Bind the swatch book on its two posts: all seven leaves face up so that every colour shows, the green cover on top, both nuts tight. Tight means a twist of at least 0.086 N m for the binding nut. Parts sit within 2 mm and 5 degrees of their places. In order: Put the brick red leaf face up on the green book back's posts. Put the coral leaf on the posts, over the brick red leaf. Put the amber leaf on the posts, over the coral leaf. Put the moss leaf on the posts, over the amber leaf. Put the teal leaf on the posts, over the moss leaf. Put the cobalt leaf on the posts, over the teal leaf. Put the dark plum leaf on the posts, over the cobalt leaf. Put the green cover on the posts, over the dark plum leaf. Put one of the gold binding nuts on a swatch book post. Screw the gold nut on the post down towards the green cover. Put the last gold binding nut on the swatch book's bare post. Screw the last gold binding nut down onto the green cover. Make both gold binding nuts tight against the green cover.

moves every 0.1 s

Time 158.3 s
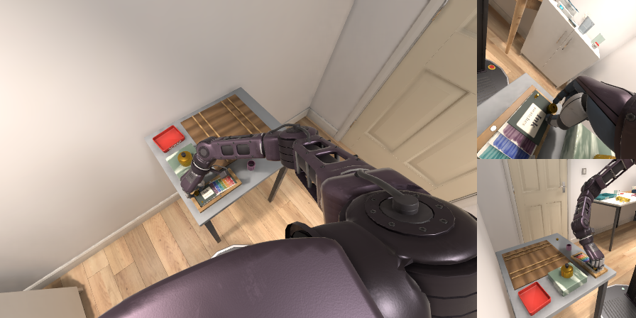C560 R460671316501600500423500436012t512522604i513557605m505536562r491535554l482532549e532598315 E478561

R498498499500459501500i500497500m500500501r500499501
R499499499500476500500t500504500i500496500
Rt500499500
Ri500496500
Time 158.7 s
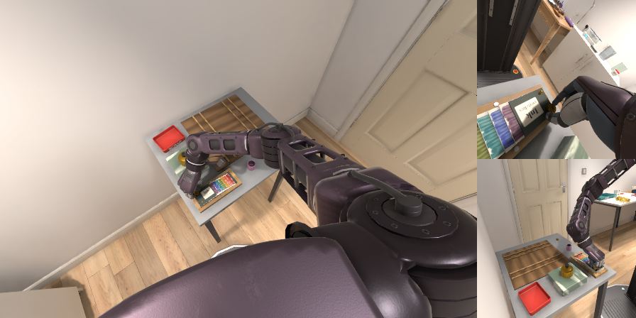C560 R460671316500600500452500412007t513526605i513554605m505536562r492534555l482533550e523597315 E478561

Rt500504499i500497499m500500499l500500499
Rm500500498r500500498l501500498
Rt500506499i500496499m500500497
R500501499500513500500r500500497l501500498
R500501499500532500500m500500497e530502503
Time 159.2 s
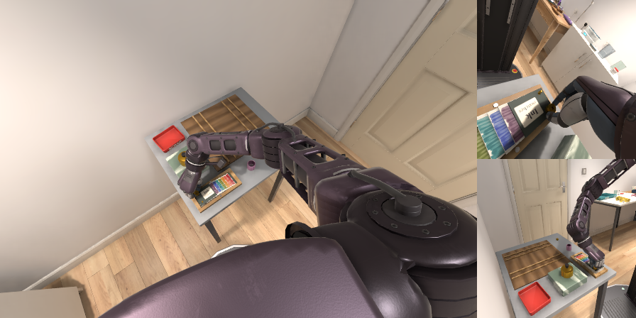C560 R460671316500600500446500416005t512526604i513553605m505536560r492534553l482533548e525598315 E478561

R501500499500543500500r500500498l500501498
R501500499500546499500t502504499r500501498
R500500498500546500500e532505494
R499500498500547501500t502504499i501495498m500500499e530516482
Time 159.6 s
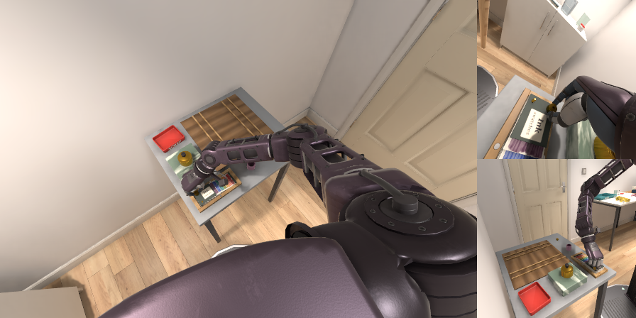C560 R460671316501600500406501466005t512527604i513553605m505536558r492535551l482534546e539598315 E478561

R499500498500547501500t502506499i501494498r500500499l500500499
R499500499501546500500i501494498m500501498
R499499500501547500500r500500498l500501499
R499499500501547500500t502507498l500501499
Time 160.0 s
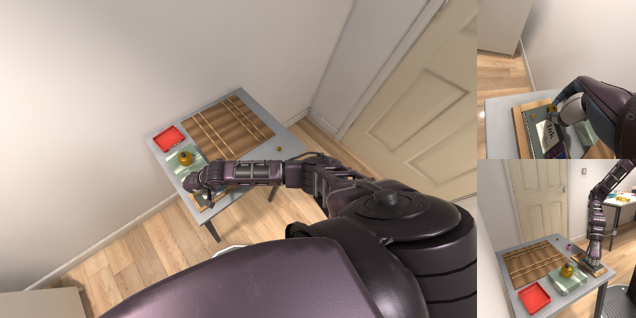C560 R460671316501600499406501533005t512527605i513552605m505537556r492535550l482534546e546611300 E478561

R499500500501547500500m500500499r500501499
R499500500502547500500t502506498i501495499
R500500500502535500500t501503500i500498500
R500499500501516500500t500499500i500501500m500500501r500499500
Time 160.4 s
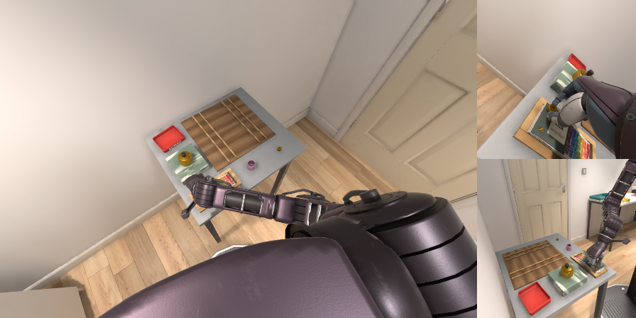C560 R460671316499600500442500582005t512527604i513553605m505537555r492535549l482535545e540622282 E478561

R500500500t500497500i500502499
Rt500496500i500504500
Ri500503500
Rt500496500r500500501l500500501
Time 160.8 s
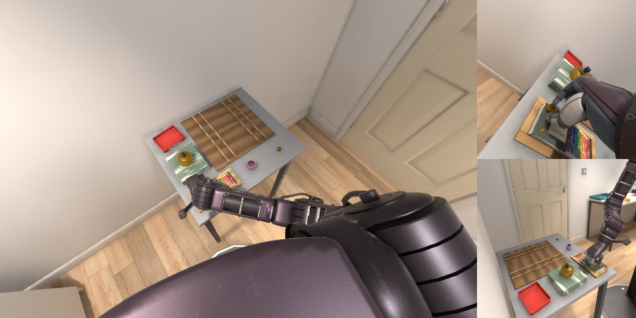C560 R460671316499600500445500584010t512524605i513556605m505537556r492534549l482535545e539622280 E478561

Rt500496500m500500502r500500503l500498502
R500493500t500494500i499504500r500500504l500499503
R502483502l500500502
R513480509t501497500m500500502r500499503l500500501
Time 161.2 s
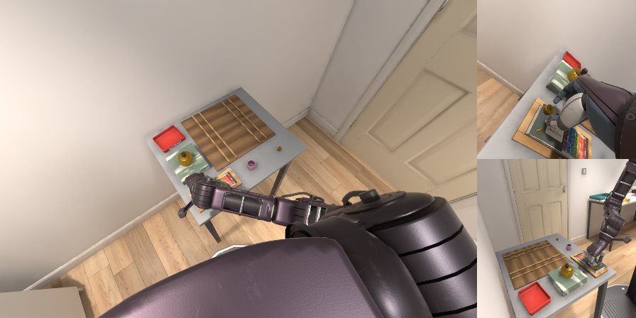C560 R460669316500600500445500584016t512519605i513559605m505537558r492534552l482533547e540622281 E478561

R526482518500499499500r500500502l500500501
R531488521500498500500i500501500m500500502l500500501
R528495519500498500500m500500502r500500501l501499502
R525499517
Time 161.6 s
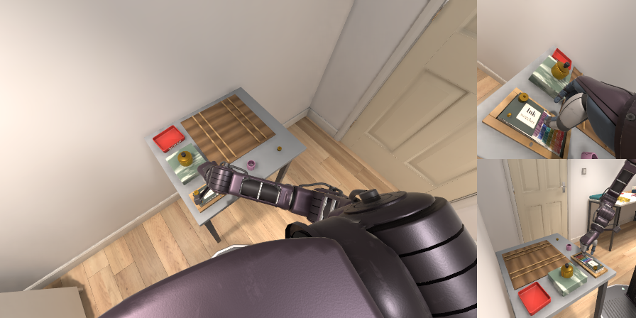C560 R472662324500600500443500582019t513518605i512561605m505537560r492534555l482533549e551618286 E478561

R524500516500499500500m500500502l501500501e523488511
R524500516500498500500l500500501
R524500516
R524500516500499500500
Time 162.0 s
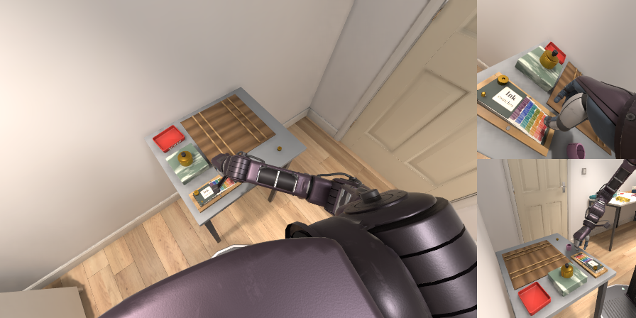C560 R483662331500600500442500581019t513517605i512562605m505537562r492534555l482533550e561613289 E478561

R524500516500499500500
R524499517500499499500
R524500517500499499500
R524500516500498500500
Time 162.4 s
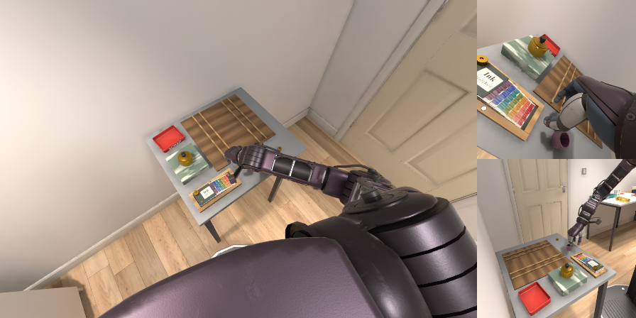C560 R494662338500600500440500580019t513517605i512562605m505537562r492534555l482533550e569607292 E478561

R524499516
R524499516500499500500
R524500516
R524500516500499500500
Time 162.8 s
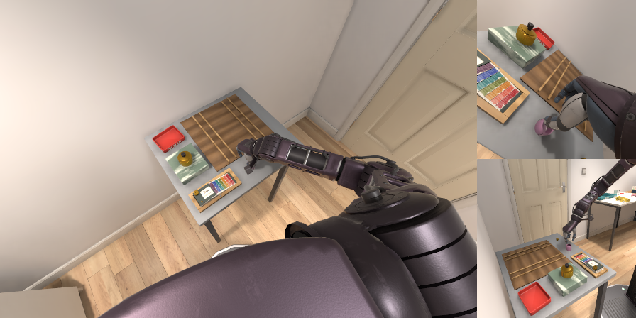C560 R505662345500600500439500579019t513517605i512562605m505537562r492534555l482533550e575601294 E478561

R524500516500498500500
R524500516
R524499516500499500500
R524499516500499500500
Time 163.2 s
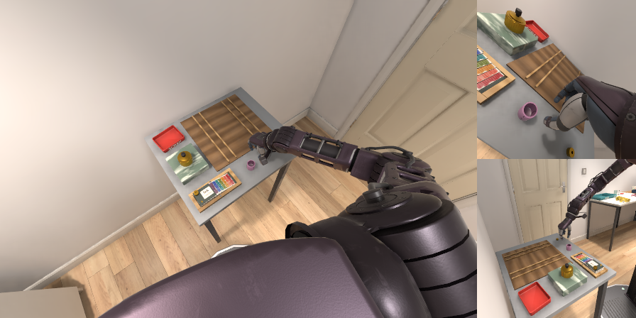C560 R515662352500600499437500578019t513517605i512562605m505537562r492534555l482533550e580595296 E478561

R525500516
R525500516501499500500
R524499516501498500500
R524499516500498499500
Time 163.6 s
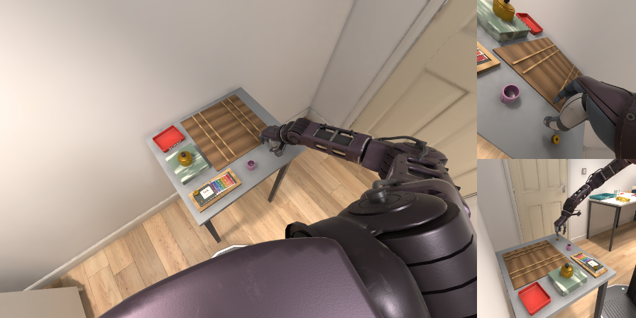C560 R527662359499600500436499576019t513517605i512562605m505537562r492534555l482533550e583589298 E478561

R524500516
R524506517500499500500
R525514517500498500500
R519518513
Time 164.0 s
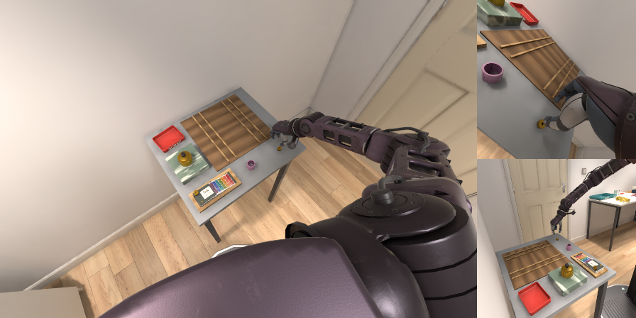C560 R536664366500600500434500575019t513517605i512562605m505537562r492534555l482533550e582587301 E478561

R509517506
R502512500
hold
hold
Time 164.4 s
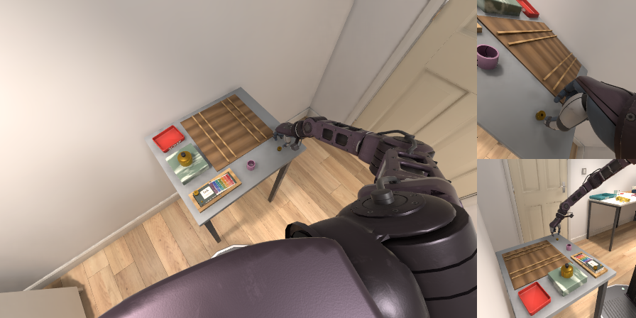C560 R541670368500600500434500575019t513517605i512562605m505537562r492534555l482533550e579590301 E478561

hold
hold
hold
R498498500
hold
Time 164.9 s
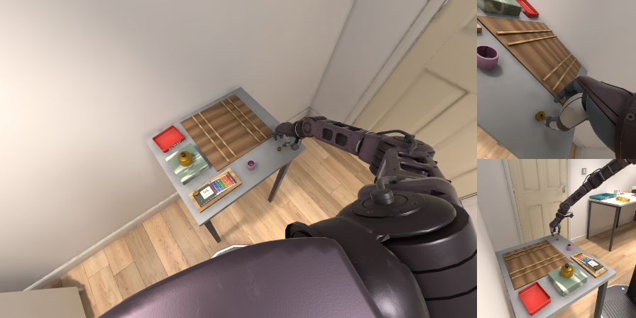C560 R540670369500600500434500575019t513517605i512562605m505537562r492534555l482533550e579590302 E478561

hold
R500506496500499500500
R501512494
R502513495
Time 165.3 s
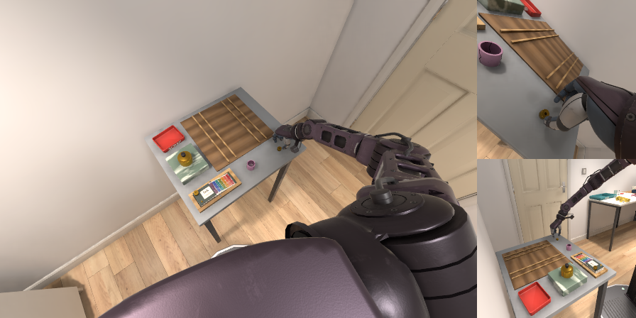C560 R540673368500600500433500574019t513517605i512562605m505537562r492534555l482533550e578591301 E478561

R501513496t500505500i500496500
R500510497
R499506498t500505500i500495500
R499503499t500505500i500495500
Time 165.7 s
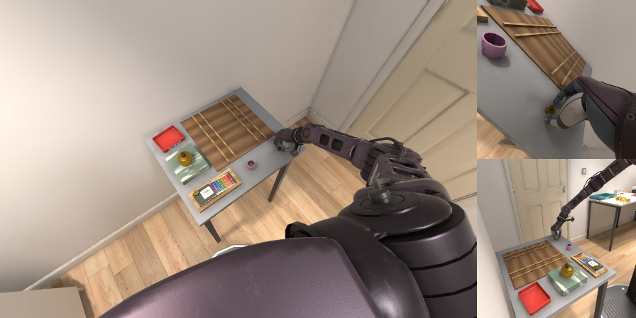C560 R541677367500600500433500574012t513522605i513558605m505537562r492534555l482533550e576594300 E478561

hold
Rt499504500i500495500
Rt500504500i501495500
Rt500504500i501495500
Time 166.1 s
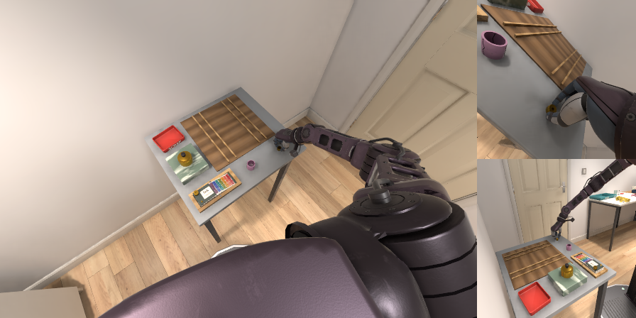C560 R541678367500600500433500574007t513526605i513553605m505537562r492534555l482533550e576595300 E478561

Rt500501500i500499500
Rt500506498i500495498m500500499r500500499l500500499
Rt501510496i501490496m500500497r500500497l501500498
Rt501511496
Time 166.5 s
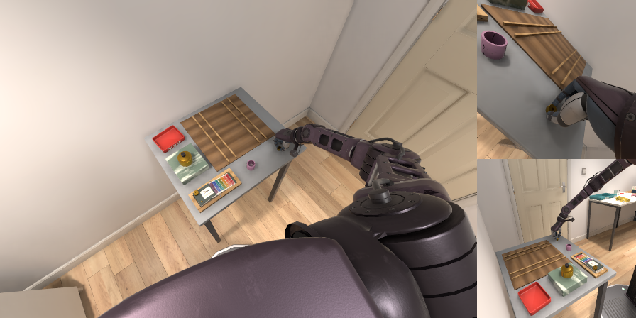C560 R541678367500600500433500574005t513527604i513552605m505537560r492534554l482533549e576595300 E478561

Rt501511497i502490497m500500497l501500498
Rm500500497r500500498l501500498
Rr500500498
Rm500500497r500500498l500500498
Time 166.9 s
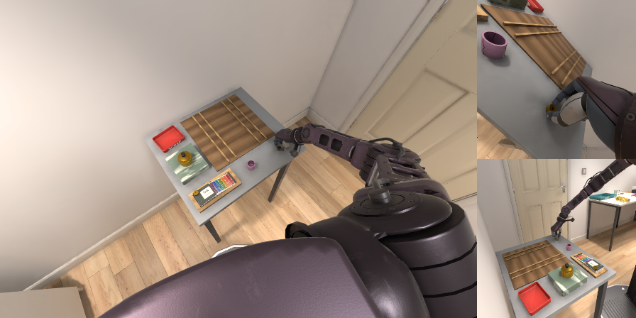C560 R541678367500600500433500574004t513528604i514552605m505537557r492534552l483533547e576595300 E478561

R499498499
R499491499500498500500t501510497m500500498r500500498l500500498
R499481499500496500500m500500498r500500498e511486502
R496470497500490500500e515480504
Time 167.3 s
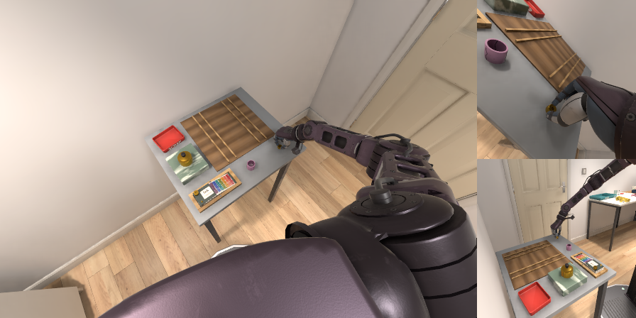C560 R541672367500600500430500571004t513528604i514552605m506537555r492533549l483533545e578592301 E478561

R490464493500484500500
R476472482500478500500m500501498r499501499l500501499
R463485472500474500500
R456495467500472501500
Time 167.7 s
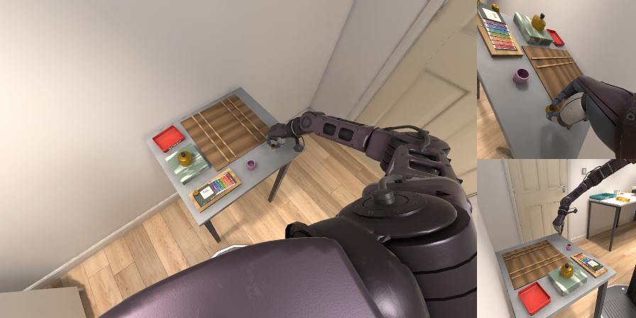C560 R529663358500600500410500543005t513528604i514552605m506538553r492534548l482534544e582586301 E478561

R454499466500471501500
R455501466499471500500
R455501465499471500500t502510497r500501499l500501499
R455501466500472500500
